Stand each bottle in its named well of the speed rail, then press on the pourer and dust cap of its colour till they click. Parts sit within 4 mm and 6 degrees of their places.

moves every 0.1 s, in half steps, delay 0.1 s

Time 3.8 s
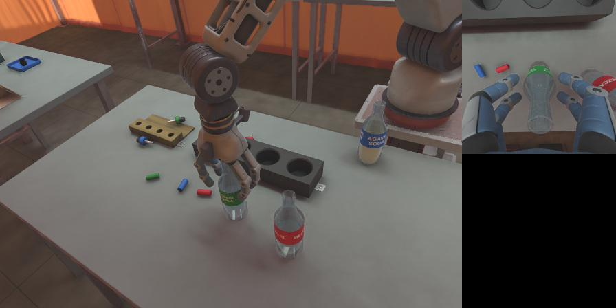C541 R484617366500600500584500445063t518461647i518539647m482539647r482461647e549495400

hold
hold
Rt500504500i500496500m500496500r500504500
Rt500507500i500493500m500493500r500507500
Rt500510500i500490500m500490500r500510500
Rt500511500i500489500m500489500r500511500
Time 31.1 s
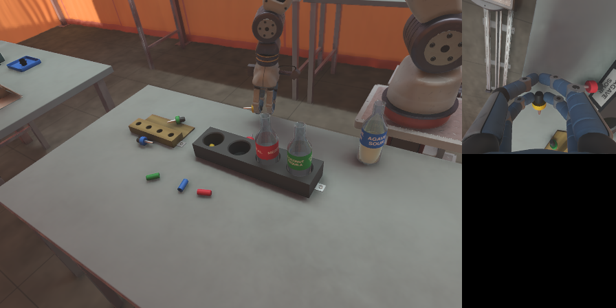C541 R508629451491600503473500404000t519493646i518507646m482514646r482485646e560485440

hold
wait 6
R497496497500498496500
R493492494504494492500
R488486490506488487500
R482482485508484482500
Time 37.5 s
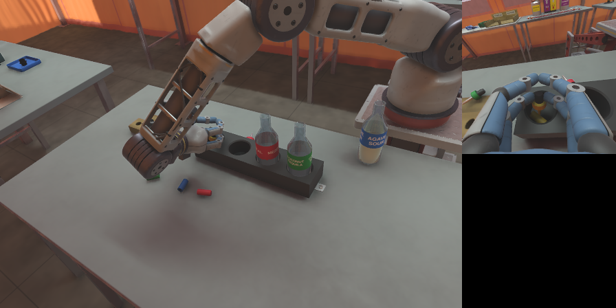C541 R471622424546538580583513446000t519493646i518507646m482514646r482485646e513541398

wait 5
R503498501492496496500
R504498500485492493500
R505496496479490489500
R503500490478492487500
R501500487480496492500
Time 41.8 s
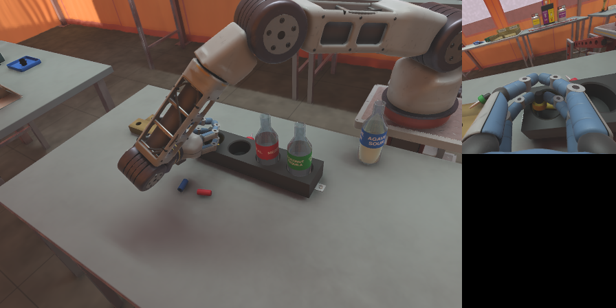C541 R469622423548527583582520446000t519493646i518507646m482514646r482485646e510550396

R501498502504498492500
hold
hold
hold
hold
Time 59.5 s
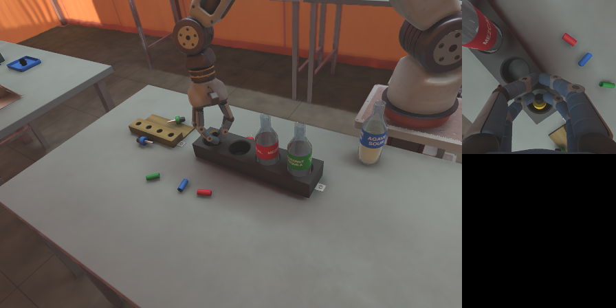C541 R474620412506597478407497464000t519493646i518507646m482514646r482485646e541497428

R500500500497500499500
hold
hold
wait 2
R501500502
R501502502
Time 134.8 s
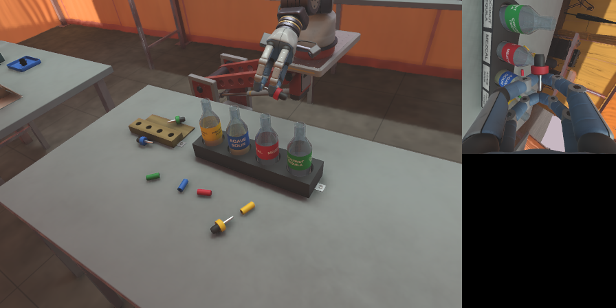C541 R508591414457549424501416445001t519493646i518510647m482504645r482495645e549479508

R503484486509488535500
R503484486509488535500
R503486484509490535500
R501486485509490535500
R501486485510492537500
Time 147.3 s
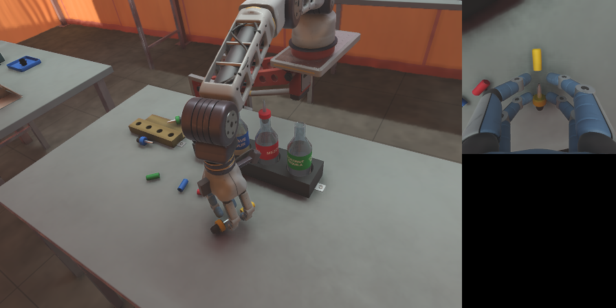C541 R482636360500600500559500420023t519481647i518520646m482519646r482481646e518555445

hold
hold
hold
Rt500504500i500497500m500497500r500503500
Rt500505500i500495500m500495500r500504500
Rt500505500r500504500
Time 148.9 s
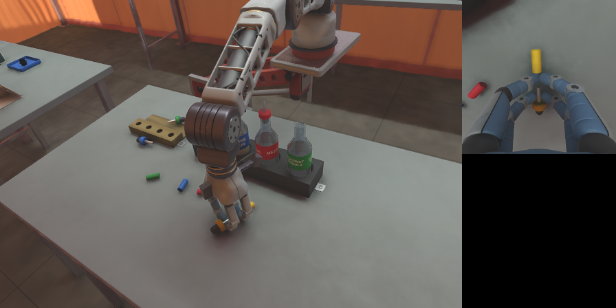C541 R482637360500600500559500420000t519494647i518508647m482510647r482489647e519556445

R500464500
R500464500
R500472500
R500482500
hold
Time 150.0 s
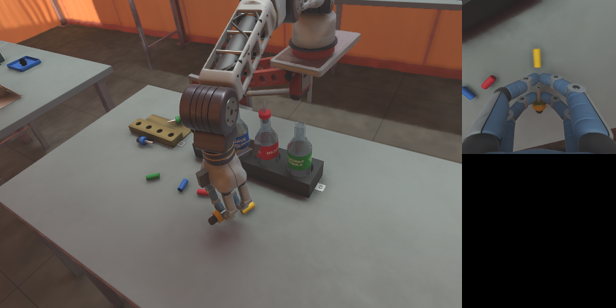C541 R482628360501600500559500419000t519495646i518508646m482510647r482489647e518552446

R493474522499514481500
R492466529497518475500
R489462534498520471500
R489460534500520470500
R488460537499520468500
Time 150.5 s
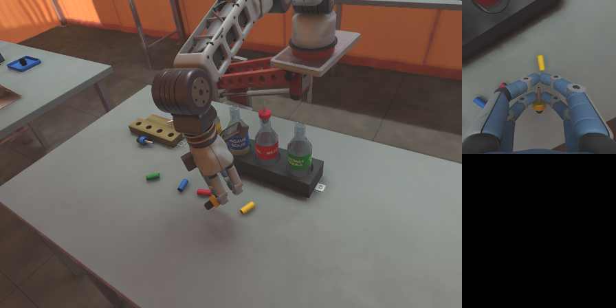C541 R481621366518598498547489412000t519495646i518508646m482509647r482489647e513547450

R491460538497520469500
R489462538497522469500i500496499
R491460538499522468500
R489464538499520468500
R489464540499520468500i500496498
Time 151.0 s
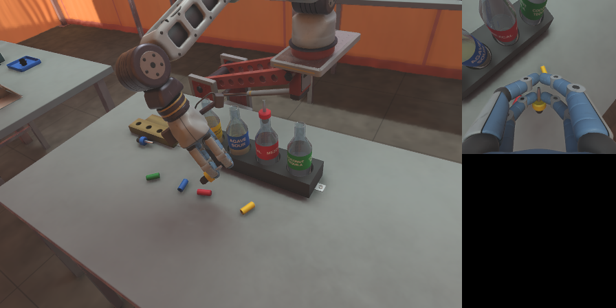C541 R479610376544589490524478406000t519495646i518508646m482509647r482489647e504539459

R489464540499522468500
R489464540497522469500
R490466542497520469500
R488466543500520470500
R488468543500520470500
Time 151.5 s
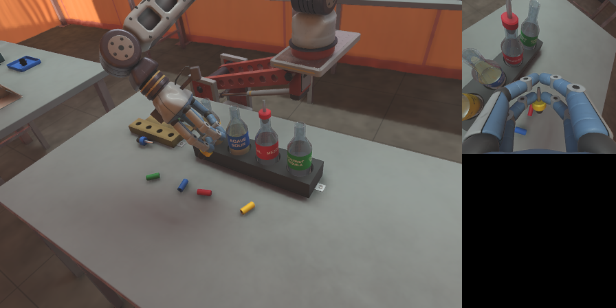C541 R477600386564574478499472404000t519494646i518507646m482509647r482489647e497532469

R489470545499520468500i500497499
R489470545497522469500
R490470547497522469500
R490472547499520468500
R490474547499520468500
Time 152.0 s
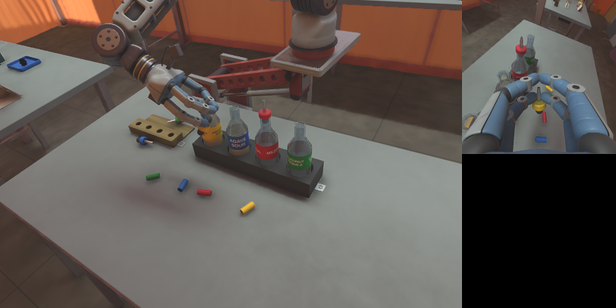C541 R474591398576553463472475407000t519494646i518507646m482509647r482489647e492524480

R490474547499520468500
R490474548498520471500
R490480548498520471500
R491478550497520469500
R491482550499522468500
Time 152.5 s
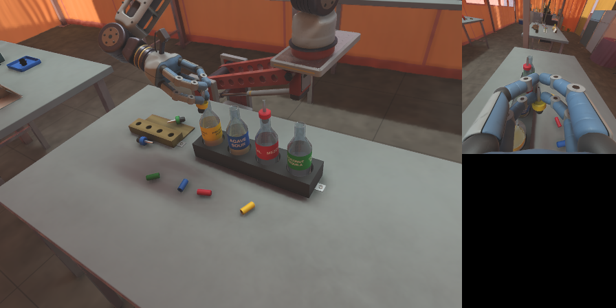C541 R472584410579530447449485415000t519494646i518507646m482509647r482489647e489518490

R490486548500520470500
R492494541499516475500
R494504530497512482500
R496508518498508490500i500496499
R499508509
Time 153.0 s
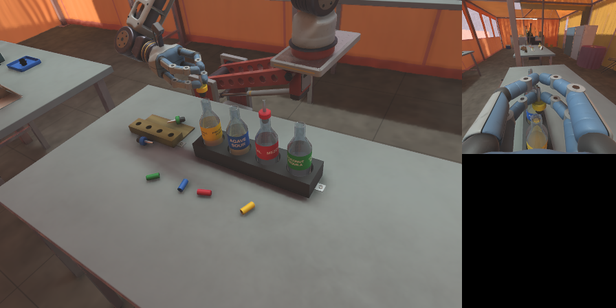C541 R469581421574510434434498425000t519494646i518507646m482509647r482489647e486515499

R500504504501500497500i500496498
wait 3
Ri500497499
hold
hold
R500506500497500499500
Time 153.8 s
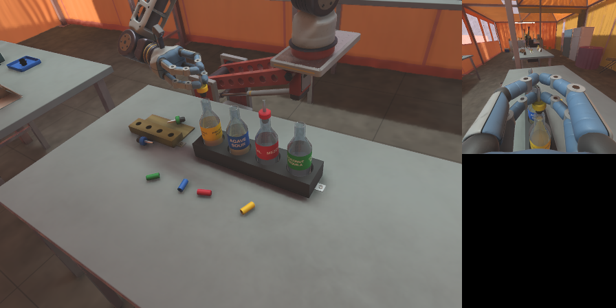C541 R469582422574509433433500426000t519494646i518507646m482509647r482489647e485516499

R500512500
R501518502497500497500
R501520502497500497500
R500520500
R500518500i500496499
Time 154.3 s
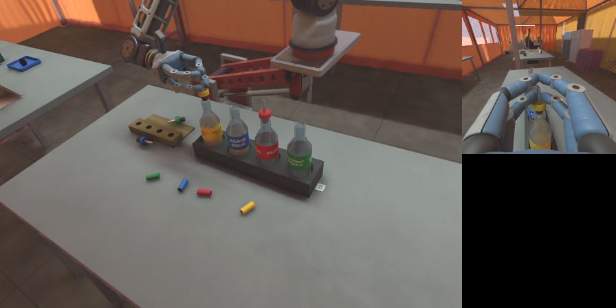C541 R469585422574506433433499426000t519494646i518508646m482509647r482489647e484518498

R500518500
R500514500
Ri500496498
hold
R500500500
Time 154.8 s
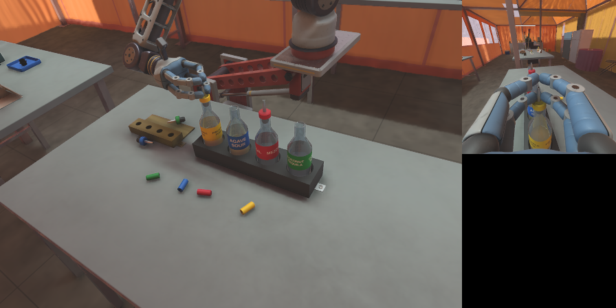C541 R469589422574506433433499426000t519494646i518507646m482509647r482489647e482521498

hold
R500502500i500497499
R500506500
R500512500
R500518500
R500522500
R500526500
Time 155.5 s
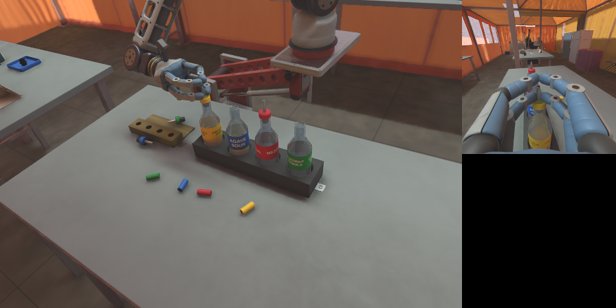C541 R469590422574505433433499426000t519494646i518507646m482509647r482489647e482521497

R500530500
R502532499
R502530499503502501500
hold
hold
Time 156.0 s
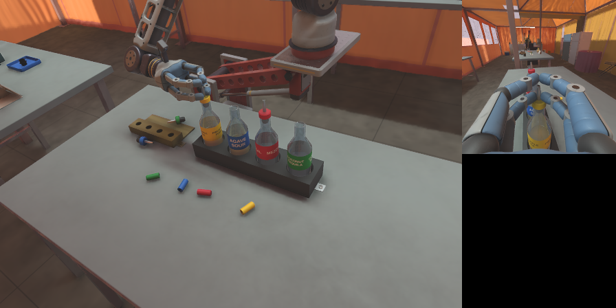C541 R469590422574504432432498426000t519494646i518507646m482509647r482489647e481522497

R502522499
R502514499
R500506500
R500496500
R500488500
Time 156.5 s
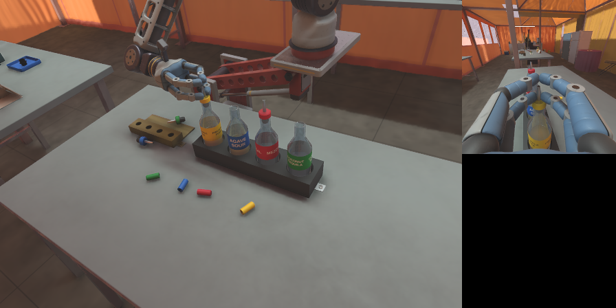C541 R469590422573505432432499426000t519494646i518507646m482509647r482489647e482521498

R500484500
R500486500
hold
hold
Ri500496498
hold
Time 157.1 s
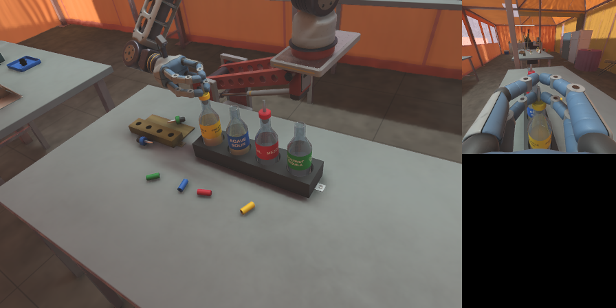C541 R469588422573505432432499426000t519494646i518507646m482509647r482489647e483519498

hold
R500502500
R500506500i500497499
R500508500
R500506500m500494498
Rt500498499i500501499m500498498r500503498
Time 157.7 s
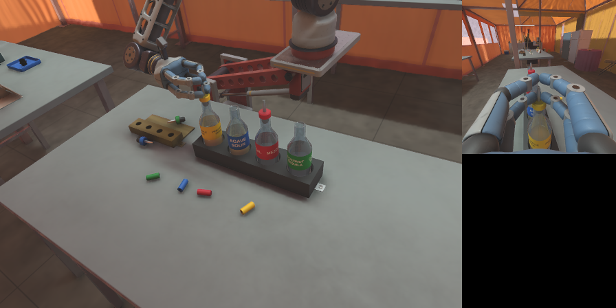C541 R469589422573505432432499426000t519494646i518507646m482509647r482489647e482520498

Rt500491500i500507500m500505499r500496499
Rt500487501i500511501m500509500r500492500
R500500500i500511501m500509500r500491500
hold
Ri500503500m500503500r500497500
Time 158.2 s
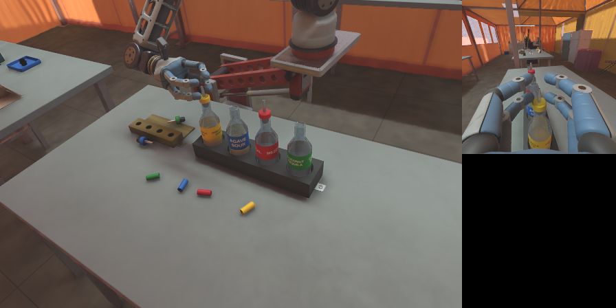C541 R469589422573505432432499426020t519482647i518518647m482518646r482482646e482520498

hold
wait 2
R491500505500498500500
R481498511501498502500
R471498507501494508500
R467498497501490515500t500499499i500501500m500501500r500499500
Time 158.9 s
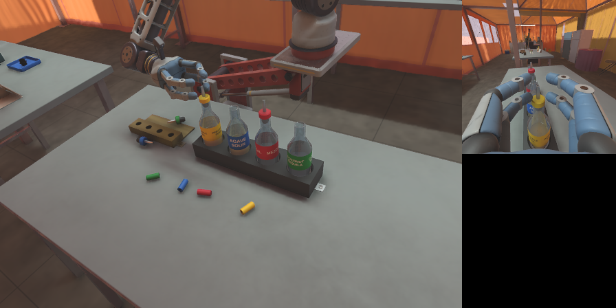C541 R466589424574506433433498426022t519481647i518519647m482519646r482480646e481521498

R470498477501486521500t500498499i500502500m500502500r500498500
R476498460502482527500t500498500
R486502445501480532500r500499500
R492506443501478532500
R500512442501478532500
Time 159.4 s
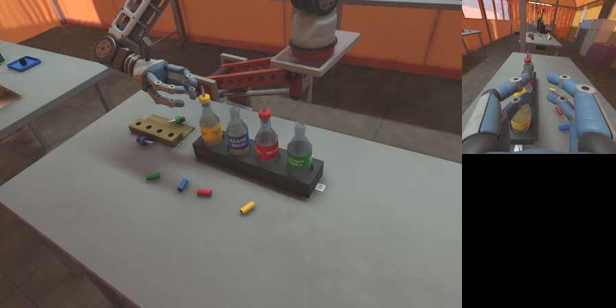C541 R460589415580525446448485416026t519479647i518521647m482521646r482479646e480527493

R507518444501480532500
R514520446502480533500
R518524451502480533500
R524526455503480531500
R527530458503480531500
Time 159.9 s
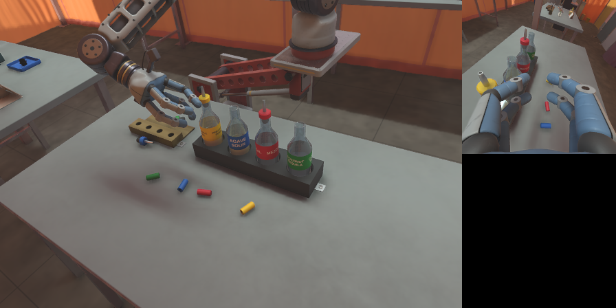C541 R463595402578550462471474408026t519479647i518521647m482521646r482479646e484534482

R530532461501478532500
R533532462502478533500
R536534465502478533500
R537532467502478533500
R536534470501480532500
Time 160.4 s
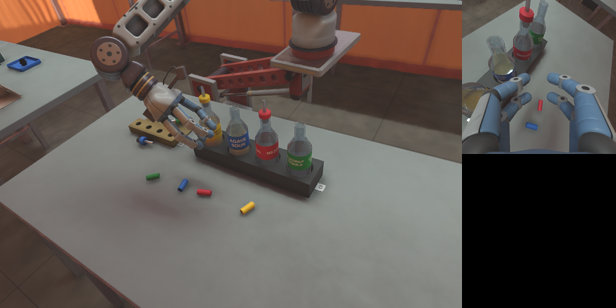C541 R472605392566572478499472404026t519479647i518521647m482521646r482479646e492534472

R538534471501480532500
R538536471504478533500
R540534470504478533500
R541536472501478532500
R539534473501478532500
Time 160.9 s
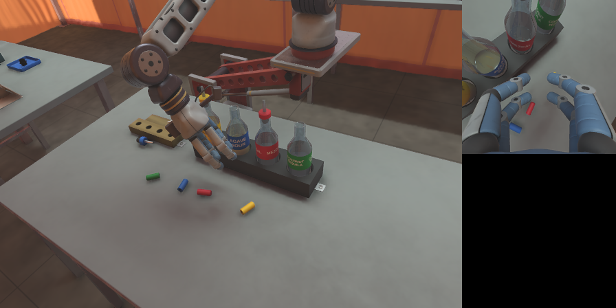C541 R481614384545589491526477406026t519479647i518521647m482521646r482479646e503531464

R538536471502480533500
R537534469502480533500
R537534469502478533500
R536534465501478532500
R532532467502480529500
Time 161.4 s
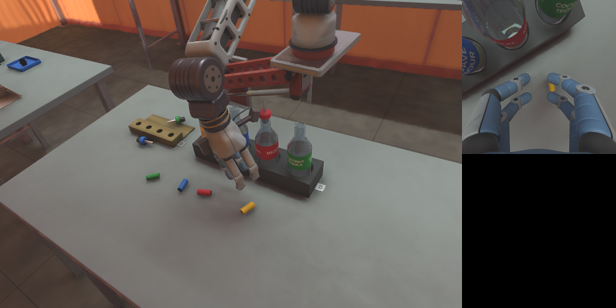C541 R491625376515599499551491415026t519479647i518521647m482521646r482479646e519529456

R527528471502482527500
R521520477501486521500
R513512484500492513500
R505506492
R501500497499500503500
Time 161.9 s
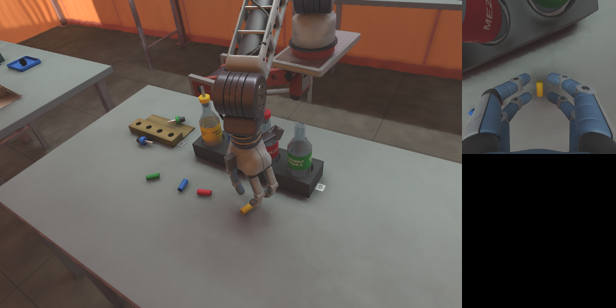C541 R495630370500600500560500420026t519479647i518521647m482521646r482479646e526531452

R500500500
hold
hold
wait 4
R500512500
R500526500499498498500
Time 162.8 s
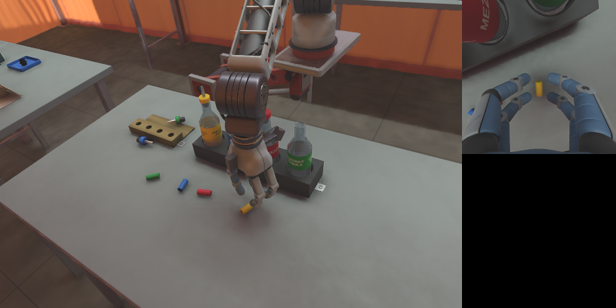C541 R495631370499600500560500420026t519479647i518521647m482521646r482479646e526531451

R500538500
R497538499
R500530500
R500516500
R500506500
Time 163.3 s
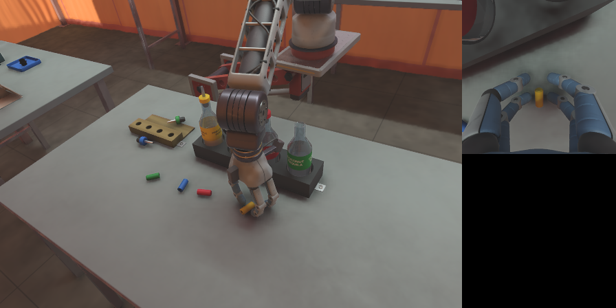C541 R495638370500600500561500421026t519479647i518521647m482521646r482479646e525535450

hold
Rt500504500i500496500m500497500r500503500
Rt500505500i500495500m500495500r500504500
Rt500505500r500504500
Rt500505500i500495500m500495500r500504500
Rt500505500i500495500m500495500r500504500
Rt500505500i500495500m500495500r500504500
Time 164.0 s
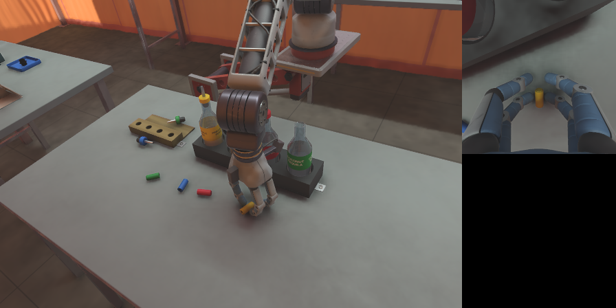C541 R495638370500600500561500421017t519484647i518516647m482516646r482483646e525535450

Rt500505500i500495500m500495500r500505500
Rt500505500i500495500m500498500r500500501
Rt500505500i500495500m500501500
Rt500505500i500495500m500501500
Rt500505500i500495500
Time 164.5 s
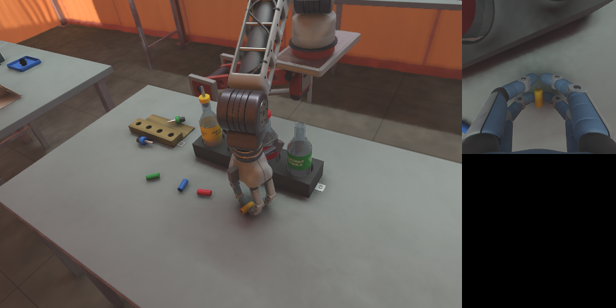C541 R495638370500600500561500421000t519492647i518508647m482514647r482485647e525535450

Rt500504498i500494497m500491497r500508497
Rt500508495i500487493m500484494r500516494
Rt500512492i500482489m500479490r500521490
R500500500
R500492500t500511494
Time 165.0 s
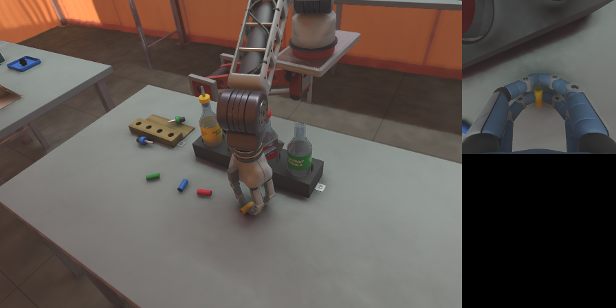C541 R495638370500600500561500421000t519495645i518505645m482512646r482487646e525535450

R500478500i500484491
R500464500
R500462500
R500472500
R500484500t500508496i500487494m500485493r500516493
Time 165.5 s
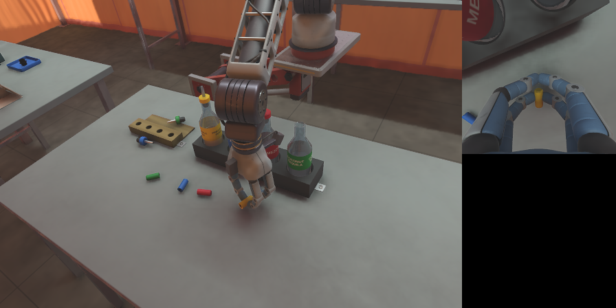C541 R495632370500600500561500421000t519495645i518505645m482511646r482487646e526532451

Rt500500499i500498499m500495498r500506498
R500498500t500499500i500500499m500496499r500505499
hold
Ri500499499
R500494500m500494498
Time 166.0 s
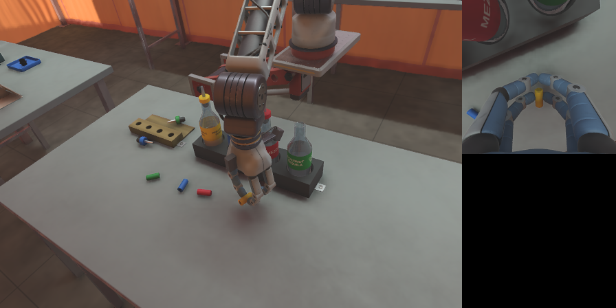C541 R495630370500600500561500421000t519493646i518507645m482513647r482486647e526531452

R500482500t500506497i500492497m500487495r500512495
R498468505500504496500t500511495i500485493m500480491r500519491
R494456513501510491500t500509496i500487495m500483493r500516493
R486452520501516487500t500501500i500498500m500494498r500506498
R485454527499522481500t500499500i500500501m500495498r500505498
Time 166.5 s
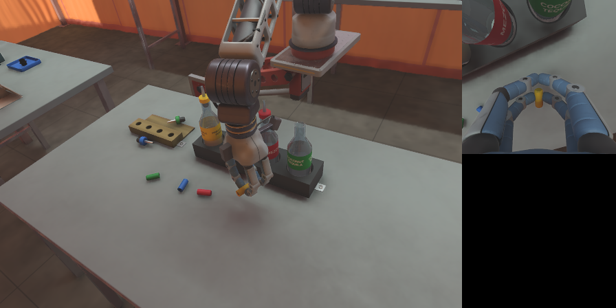C541 R494621373506600500555497417000t519494645i518506645m482512647r482487646e524527455

R482460532500524477500i500500499m500495498
R480460533499526475500i500499499
R480462533498526473500t500503499i500496498m500492497r500508497
R480460533498526471500t500508496i500489494m500484493r500516493
R480460533498524471500t500512494i500484491m500480490r500520490
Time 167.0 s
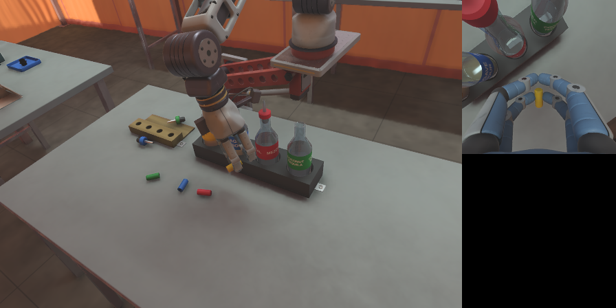C541 R490612380526597496535486407000t519493645i518506645m482512647r482486646e518522461

R480462533498524471500t500505498i500494497m500489496r500511496
R482462532498524471500t500500501i500501501m500495499r500505499
R482460532498524471500t500499500
R483462534498522471500m500495498
R481462535498522471500
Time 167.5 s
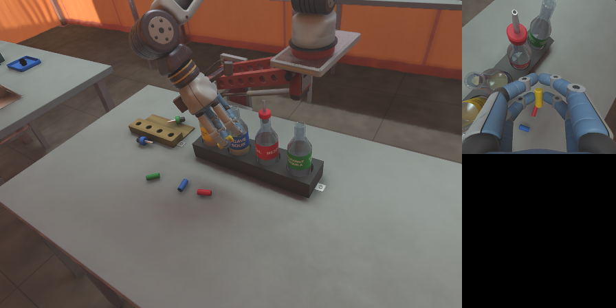C541 R486600390550585484506478403000t519492645i518507645m482512647r482486647e508517471

R480462533497522469500t500506498i500492497m500488495r500512495
R482464532497520469500t500511495i500485492m500481491r500519491
R482466532495520470500t500511494i500484491m500480490r500521490
R483464534494520468500t500504498i500494497m500489496r500511496
R481464535494520468500t500499500i500501500m500496498r500505498
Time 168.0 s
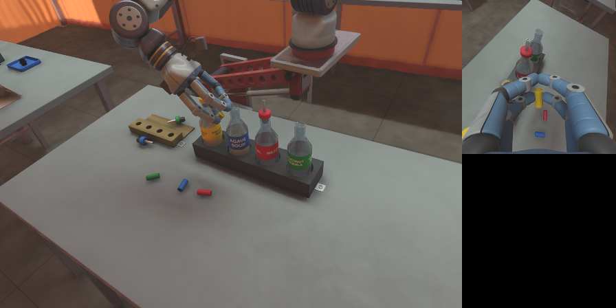C541 R481589398567567470481476405000t519494645i518505644m482512646r482487646e501514480

R483466534494520468500
R484468536494518468500t500499500m500495498r500505498
R482472537494518468500
R481472535494518468500t500505498i500493497m500488496r500512496
R482474537494518468500t500510495i500486493m500481492r500519492
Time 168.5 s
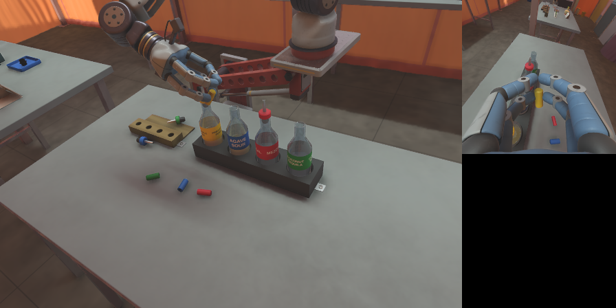C541 R477581406576547455460480411000t519492645i518507645m482513646r482486646e496513487

R482476539494518468500t500511495i500485493m500480491r500520491
R482480539494518468500t500504499i500495498m500489496r500511496
R482484539494518468500t500499501i500501501m500495499r500504499
R482488539493518469500m500495498
R482494537493516471500i500501500r500505498
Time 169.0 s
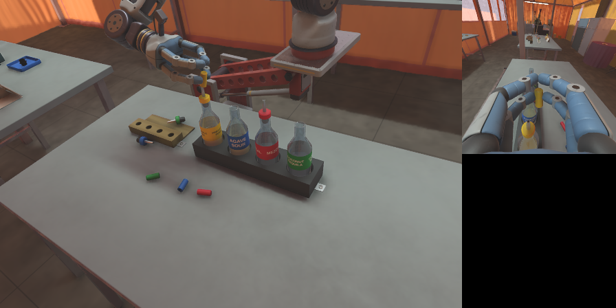C541 R473575416578521440441490420000t519493645i518506645m482513647r482486647e491512496

R484506532495514474500t500502498i500497498m500491496r500508496
R489512523497510480500t500507496i500489494m500484493r500516493
R494514513498506488500t500511494i500485492m500480490r500520490
R498510507500502494500t500507497i500490495m500484493r500516493
R499506503t500499500i500501500m500494498r500506498
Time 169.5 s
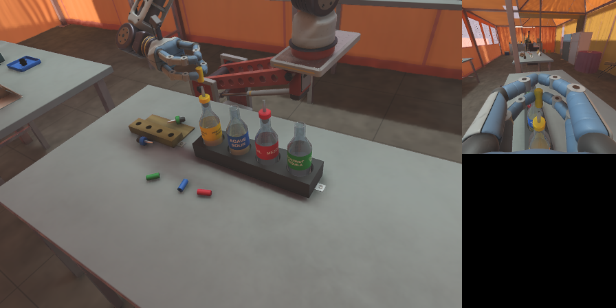C541 R469576422574505432432499426000t519494644i518505644m482512646r482487646e487513500

Ri500502501m500496499r500505499
hold
Rm500495498
Rt500505498i500492497m500487495r500513495
Rt500510496i500485493m500480491r500520491
Rt500510495i500485492m500480490
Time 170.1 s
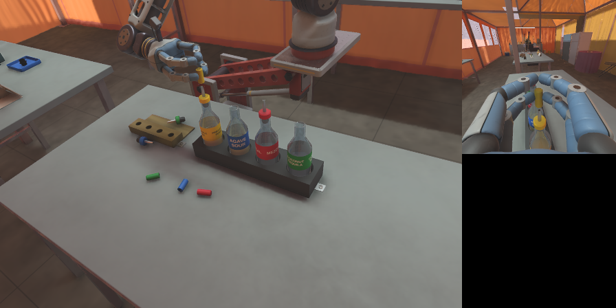C541 R469576422574505433432500426000t519493644i518506644m482512646r482487647e486514500

Rt500503499i500495498m500489496r500511496
Rt500498501i500502501m500496499r500505499
hold
Rm500495498r500505498
Rt499502499i500497499m500492497r500509497
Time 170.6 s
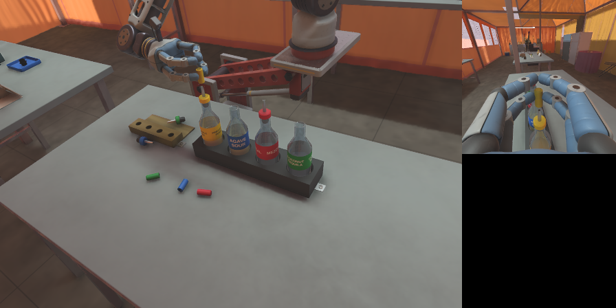C541 R469576422574505433432500426000t519492645i518507645m482512647r482486647e486514500

Rt499508496i500489495m500485493r500516493
Rt500511495i500485492m500480490r500521490
Rt500510495
Rt500503499i500496498m500489496r500511496
R500502500t500498501i500502501m500496499r500504499
R499508503r500505498
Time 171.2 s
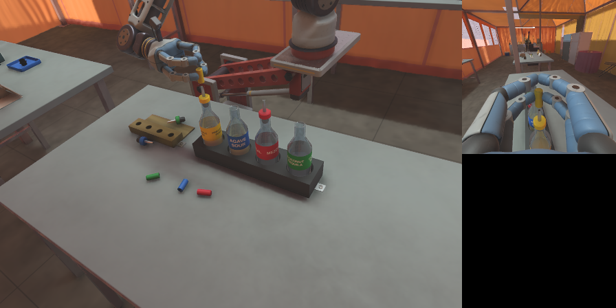C541 R469576422574505433432500426000t518494644i518506644m482512647r482487647e486514500

R499514503499500498500m500495498r500505498
R498518501t500501499i500498499m500492497r500508497
R500518500t500507496i500490495m500485493r500515493
R500520500t500511494i500485492m500480490r500520490
R500522500t500508496i500489494m500483492r500517492
